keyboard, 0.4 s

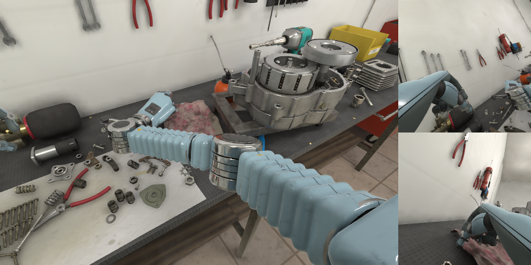R -129 420 604, -5 83 56, 52 -46 72, 9, tips 17 65 127, 16 112 128, 6 69 81, -9 63 72, -20 61 63. L -361 260 285, 29 83 48, 11 47 -88, 3, tips 17 -69 129, 16 -108 127, 7 -69 82, -10 -63 72, -20 -60 62. Head -19 41. Camera 1356, 0 66 75, 100 0 0

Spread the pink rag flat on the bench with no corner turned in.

R> a1 f1 w7 i1 j1 x1 L> x1
